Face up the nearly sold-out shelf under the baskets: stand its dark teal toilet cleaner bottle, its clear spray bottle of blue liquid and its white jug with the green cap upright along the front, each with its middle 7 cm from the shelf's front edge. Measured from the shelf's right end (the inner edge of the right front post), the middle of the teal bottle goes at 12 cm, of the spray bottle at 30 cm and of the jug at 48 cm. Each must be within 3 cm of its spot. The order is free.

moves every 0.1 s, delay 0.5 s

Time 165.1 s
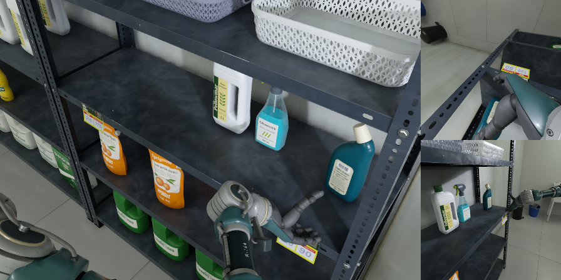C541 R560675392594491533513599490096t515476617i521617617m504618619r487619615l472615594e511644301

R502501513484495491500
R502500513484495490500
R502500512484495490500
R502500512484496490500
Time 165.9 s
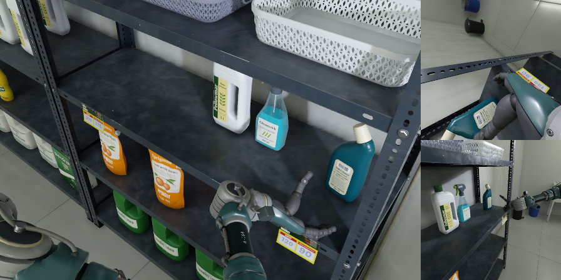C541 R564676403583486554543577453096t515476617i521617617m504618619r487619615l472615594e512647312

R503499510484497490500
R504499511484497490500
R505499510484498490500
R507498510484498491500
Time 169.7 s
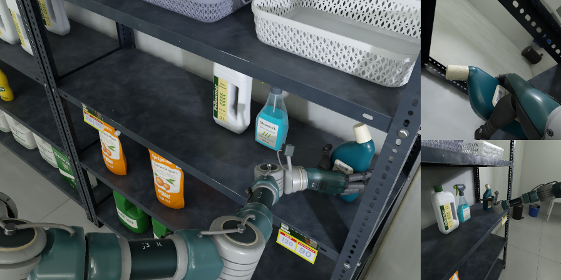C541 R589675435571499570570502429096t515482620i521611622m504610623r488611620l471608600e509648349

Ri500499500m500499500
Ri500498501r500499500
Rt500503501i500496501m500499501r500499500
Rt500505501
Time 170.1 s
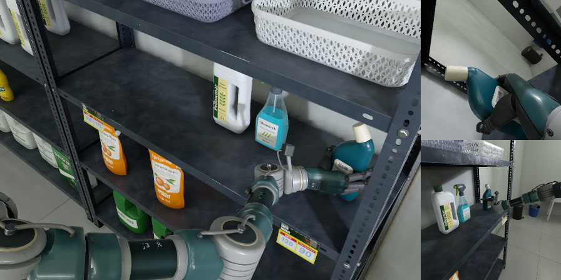C541 R589675435571500570570502429096t515493623i521605624m504607624r488605621l471605602e509648349

Rt500507502i500496502m500497501r500498500
Rt500511503i500491503m500492501r500497500
Rt500514504i500489503m500492500r500493500
Rt501516504i499487503m500493500
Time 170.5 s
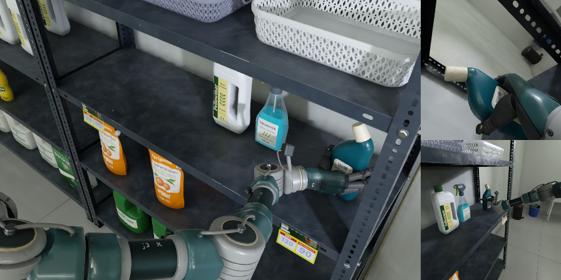C541 R589675435571500570570502429096t515490623i521606624m504606624r488604621l471605602e509648349

Rt501518504
Rt501521504r500497501
Rt501521504i500490503m500498500r500496501
Rt500522504i500489503
hold
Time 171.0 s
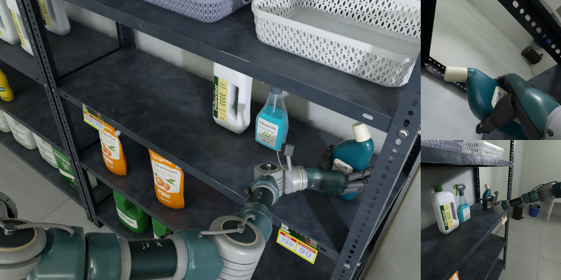C541 R589675435571500570570502429096t515490623i521606624m504599626r488600621l472604602e509648349

R499497498t500523504i500485504m500497501l500499501
R497492497t500525504
R493487495500499500500
R484486492500497499500t501527504i500483504m500497500l501498501
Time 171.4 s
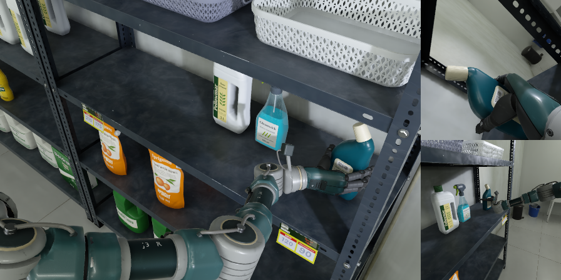C541 R589675435571500570570502429095t515491624i521604624m504597625r488599621l471604602e509648349

R475489487500495499500t502528504i500482504
R466494480500493500500e510493464
R463495475500492500500
R463497475500492500500t502528504m500497500r500495501l500498501
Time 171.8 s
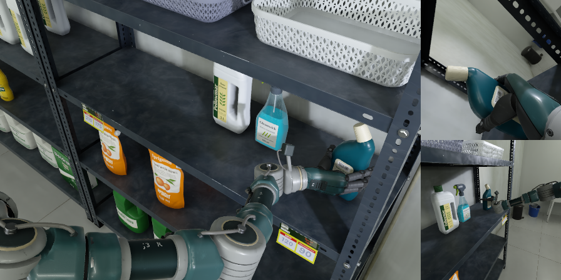C541 R589674434571500570570502429095t514491624i521606624m504596626r487599621l471604602e509648348

R468498479500493499500
R476500485500495499500
R484502490500497500500
R490505495500498500500
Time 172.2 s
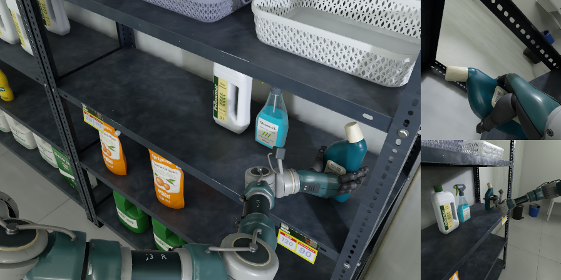C541 R580671429567500574574502433093t514491624i521604624m504596626r487598621l472603603e513645337

R493507497
R496507498
R497505499
R498502500t500528504i500485504r501497500l500498501
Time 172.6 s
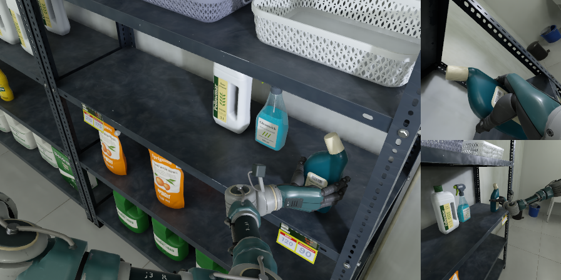C541 R567671420560500580580501440093t515491624i520603625m504595626r487598622l471602603e515643323

R498501500
hold
hold
Rt499520504i500487504m500499500r500498500
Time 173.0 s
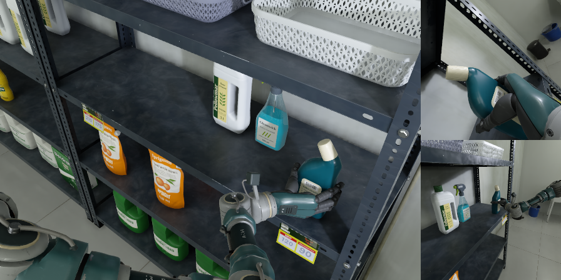C541 R564674419559500581581501441093t515491624i520603625m504595626r487598622l471602603e514644321

R499500499t499506502i500496501m500499500r500499500l500499500
Rt499500500i500501500m500501500r500501500l500501500
Rt500502500i500501499m500502500r500502500l500502499
Rt500504501i500502499m500503500r500503500l499503498
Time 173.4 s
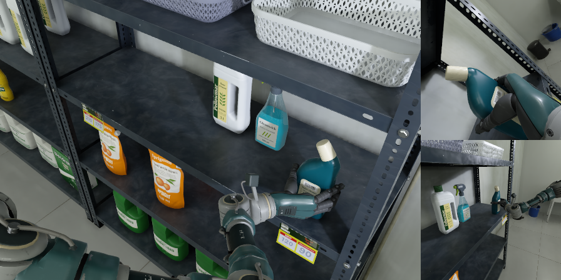C541 R564675419559500581581501441095t516490624i521606624m504595626r488597622l472602604e514645322

Rt500503500i499504498m500504500r500503500l500503498
Rt499497497i499508495m500509500r500508500l500505497
Rt498489493i500515490m500518494r500516494l500511492
R498499499t497487491i501516489m500516493r500515494l500510493
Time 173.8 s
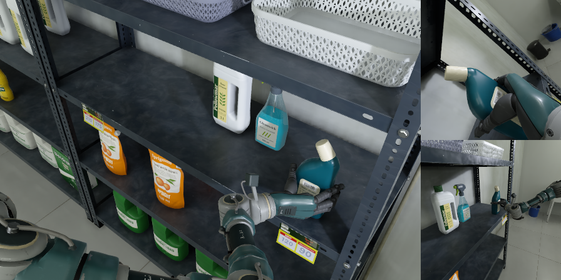C541 R564675419559500581581501441096t516484621i521607624m504595626r488597622l472601604e514645322

R497499499t499494496i501506495m500511494l500507495
R496499497t501500501i500497502
R495498495t501501502i500494504
R492498490t501501502
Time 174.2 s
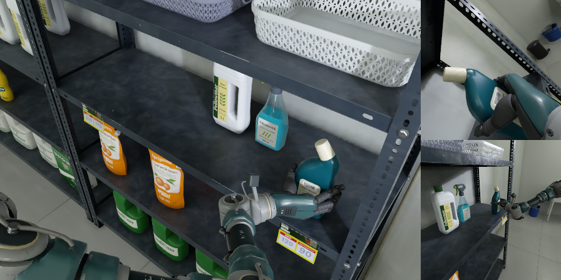C541 R564675419559500581581501441096t517485621i520608623m504600626r488602622l472603603e514645322

R488498485t500501501l500501499
R482498479
R477498475
R470501480500501500500
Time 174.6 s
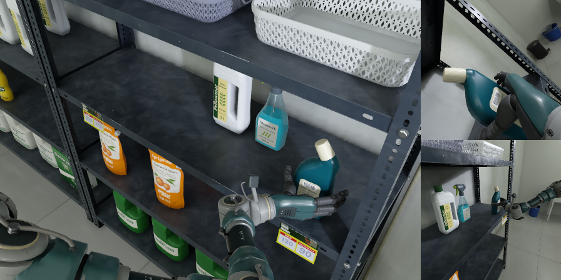C541 R564675418558500581581501442096t515476616i521620616m504616620r488616616l472612597e514645321

R465504490
R460505506499501500500
R458506519499501501500e498513526
R459506531499501501500
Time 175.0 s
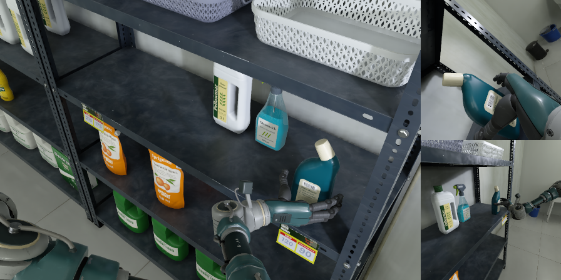C541 R559675412559500581581501441096t515477618i521616618m504616619r488617616l472613596e514644316

R462505537499501501500t500503501i500497502m500497502r500497502l499497502
R469505542498500501500i500499501m500499500r500496503
R476504546498499501500t500510504i500495502m500497501
R488502550498499501500t500503502i500497502m500497502
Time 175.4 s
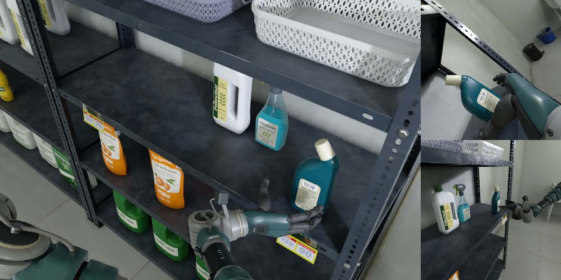C541 R548676407560501580580502440096t515477618i521616618m504616619r488617616l473612597e513646313

R497502552498499502500t500506502i500495502m500498501
R505500552498499502500t500514503i500491504m500495502
R508500550498498502500t500498499i500500501m500500501l500502499
R510499545497498501500i500503499
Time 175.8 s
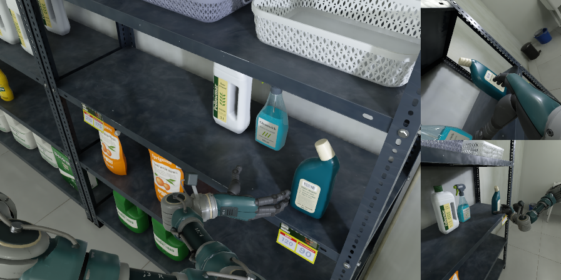C541 R531679422560504580580502440096t515479618i521614619m504615620r488614617l472608600e511653330

R511499538
R509499527498499501500l499503498
R506499517
R502498508
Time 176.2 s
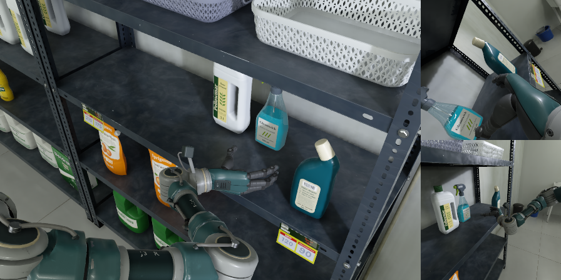C541 R529680444559507580580502440096t515488622i521609622m504612622r488613619l472606601e505656348

R500499502
hold
hold
hold
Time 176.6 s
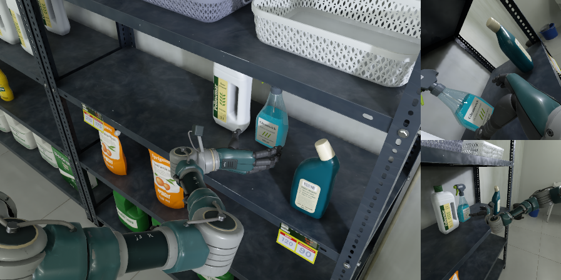C541 R533680459558510581581501442096t515483620i521611621m504612623r488613619l472608600e501655360

hold
hold
R498500501
hold
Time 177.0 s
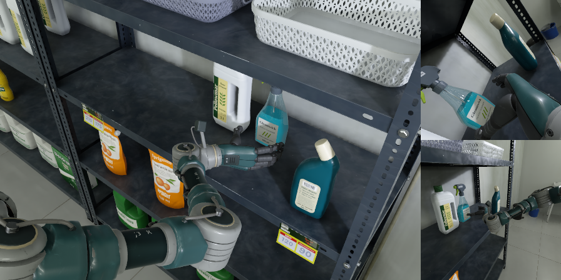C541 R534680462557511581582501442096t515482620i521612621m504612623r488613619l472610598e500654362

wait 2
R502499505
R506499513
R511498523
R515498529
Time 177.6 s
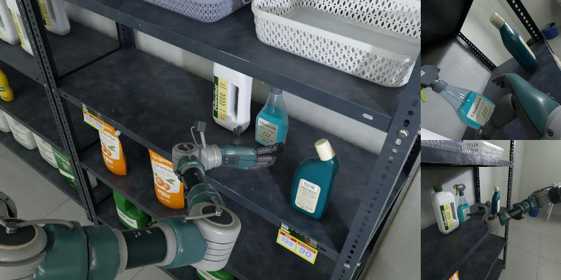C541 R534680462557511581582501442096t515482620i521612621m504612623r488613619l472610598e500654362

R516498530
R515499527499500500500t500501501i500498501m500498501r500498501l500498501
R513498522t500504501i500497501m500497500
R511498518t500501501i500499501m500498500
R509499514t500505502i500498501m500498501
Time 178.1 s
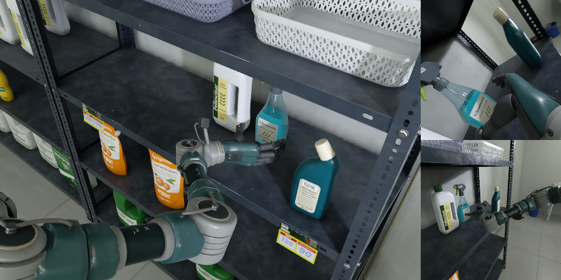C541 R537680467557511581582501442096t515482620i521612621m504612623r488613619l472610598e497654366

R506499511t500510503i500495502m500497501
R503499505t500499500i500500499m500501500
Ri500502499
hold
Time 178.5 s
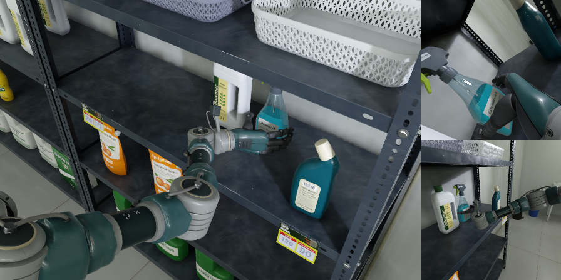C541 R544680479557511581582501442096t515483620i521610622m504611623r488611619l472608599e489652378

R498498499t500500501i500500501m500498502r500497502l500497502
Rt500505502i500496502m500495502r500495502l500495503
Rt500506503i500495503r500494502l500495503
Rt500502501i500495503m500494501r500494500
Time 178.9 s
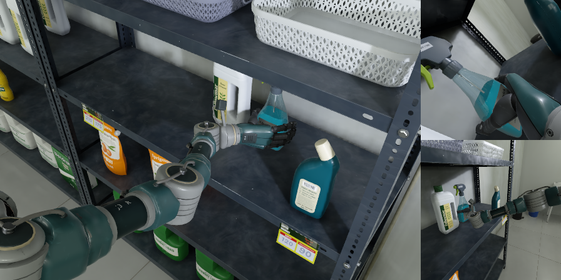C541 R548680484557512581582501442096t515490623i521606623m504608624r488611620l472608599e483651384

R499499499r500495500l500499501
Ri500501500m500495500r500496500
Rm500495500r500495500
Rr500495500
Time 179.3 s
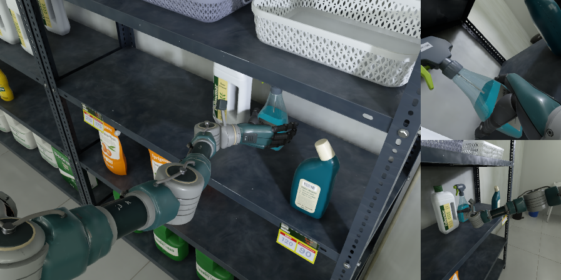C541 R548680484557512581582501442096t515485622i521609623m504608625r488608621l472606601e483651384

Rm500495500r500495500
R499499499m500495500r500501500
Rm500495500r500501500
Rm500495500
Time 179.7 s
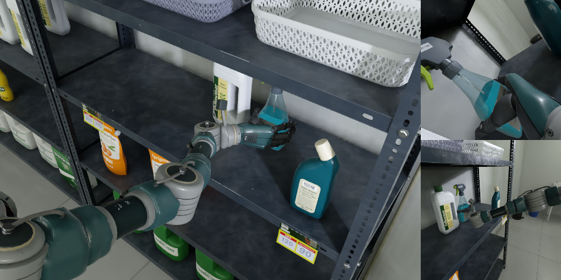C541 R548680484557512581582501442096t515484622i521606624m504602625r488602622l472603603e483651384

Rt500508502i500496501m500499500r500499500l500497502
Rt500518505i500491503m500497500r500498500l500494503
Rt500528505i499487504m500494500r500496501
Rt500527504i499488503m500491499r500495501l500502499
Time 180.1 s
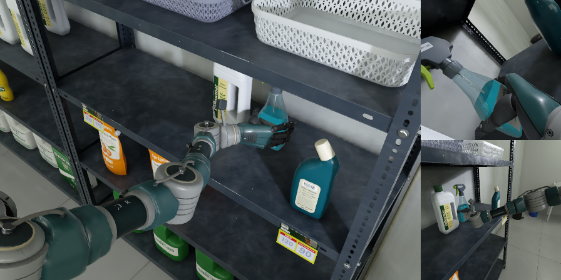C541 R548680484557512581582501442096t515485622i521608623m504596625r488598621l472603603e483651385

Rm500491500l500505497
Ri500487503l501504498
Rt498522503i500491502l501497502
Rm500490499l500496502
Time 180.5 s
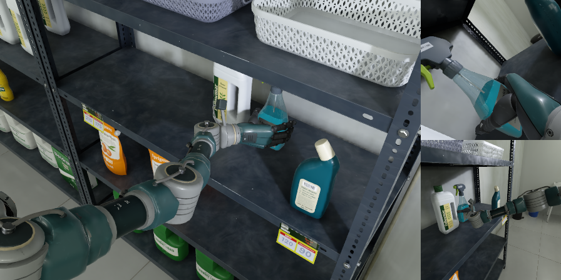C541 R548680484557512581582501442095t515489623i521604625m504595625r488599621l472601604e483651385

hold
R498498498r500495501l500501500
R497493496
R496488492
R493486484t499521503i500493502l500496502
R488489475
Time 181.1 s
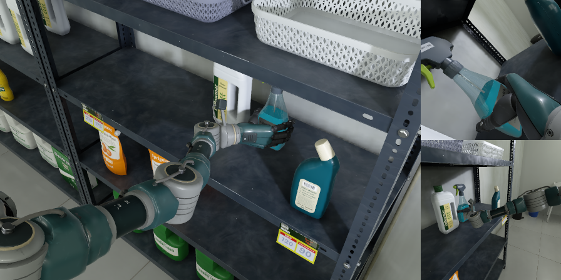C541 R548680484557512581582500442089t516493624i521600626m504594625r488598622l472601604e482651385

R483494465
R480495459m501491500r501496500l501496502e530497464
R477496455e529489465
R476497455e525485470
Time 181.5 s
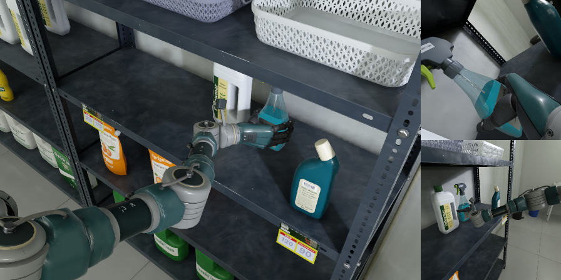C541 R547678482558512581581501442089t514493624i521600626m504594625r487598622l472603603e486650382

R477498459e518489474
R480499465e513495477
R484500475
R489502483
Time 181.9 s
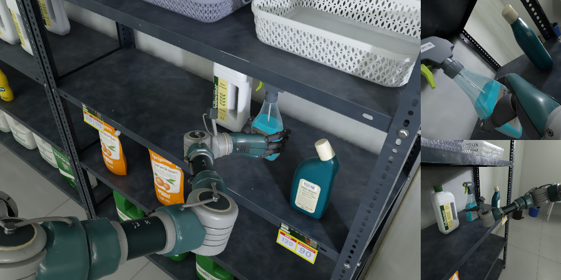C541 R540676467557512581582501442090t515492624i520602625m504594626r487598622l471601604e498651367

R493504491
R495507495
R497508498
R498507499
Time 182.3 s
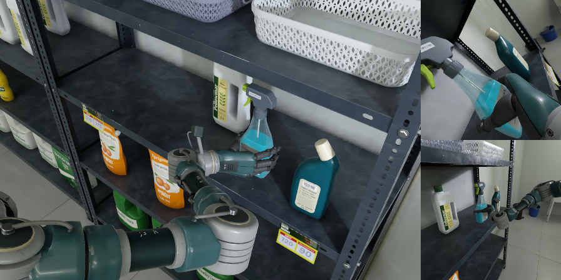C541 R533676452557512581582501442090t515492624i520602625m504594626r487598622l472601604e507646355

hold
Rt498521503r501495500
R499501499500500501500
hold
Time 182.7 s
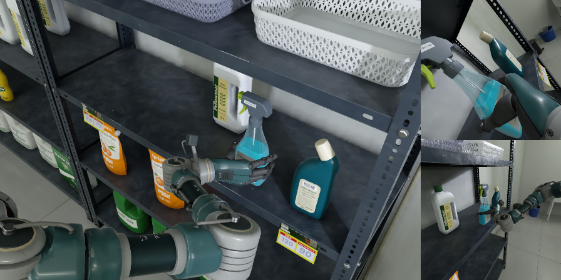C541 R530679447557512581582501442090t515492624i520602625m504594626r487598622l472601604e508648352

R499502499t497516503i500494502m500494500r500497500
R499501499t499506501i500498500m500498500r500499500l500499500
Rt500500501i500501500m500501500r500501500l500501500
R500500499t500500501i500502500m500502500r500502500l500502499
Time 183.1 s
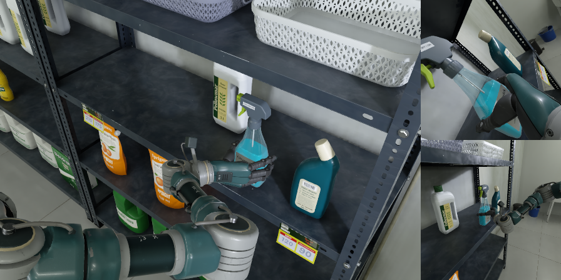C541 R529680447557511581582500442091t515492624i521601626m504594626r488597622l472600604e507649353

Rt499501500i500503499m500503500r500503500
Rt500503501i499501500m500503500r500503500l499502499
Rt500499500i499505498m500507500r500507500l499504498
Rt500492496i499512494m500515497r500512497l500505497
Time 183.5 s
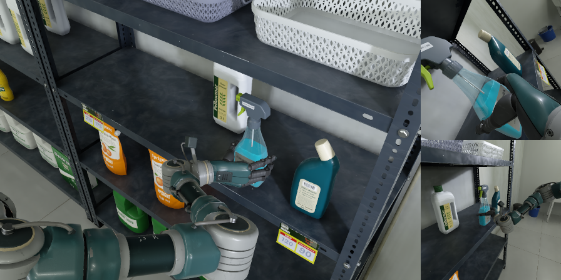C541 R529680447557512581582501442092t516489623i521600626m504593626r488597622l473600605e507649353

Rt500487493i500517489m500519493r500514494l500509493
R498499499t502487491i500512493m500515493r500511494
R497499498t498490491i500504497r500508495
R496499497t499500499i500498501
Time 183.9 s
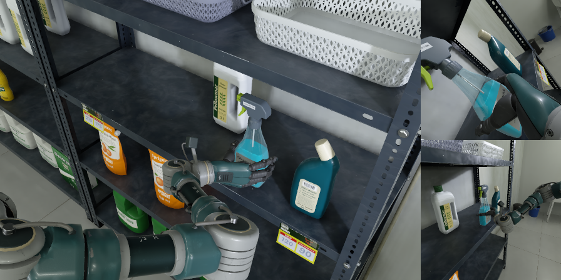C541 R530680447557512581582501442096t515487622i521604625m505597626r488601622l472603603e507649352

R495499495t498504502l499504497
R492499491t500505504
R489499485t500503501l499504497
R483499479l499504497
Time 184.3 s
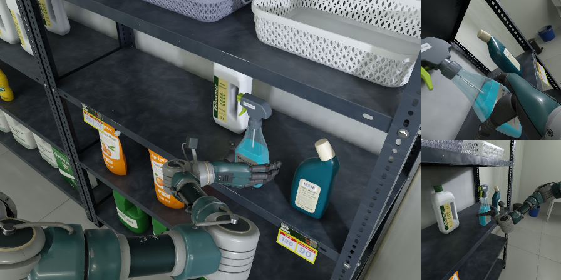C541 R530680446557512581582501442096t516472615i521620616m504616620r488615616l473609599e507649352

R478498475500499500500
R471497479501498500500
R465495487502497500500
R460493501503496501500
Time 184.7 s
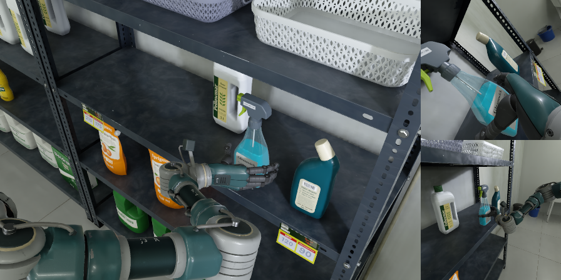C541 R527680444557512581582501442096t515475616i521617617m504618619r488618614l472612597e508649351

R457490513503495501500
R458488523503495501500
R461487530503495501500t500496498i500503498m500503497r500503498l500503497
R468486537503496500500t500491494i500509494m500509493r500509494l499507493
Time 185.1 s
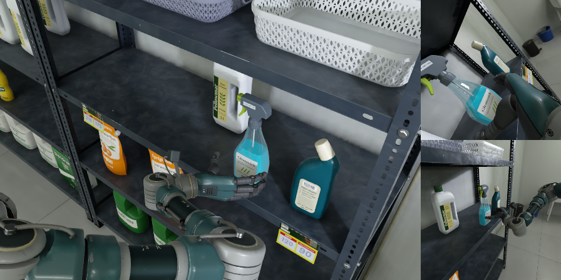C541 R518679435556512582583502444096t515477616i521617617m504618619r488619614l471615594e509649346

R476484541503497500500t500491493i500509493m500509493r500509493l499507493
R488483545503500499500
R499483547502501498500l499502497
R509484547501503497500
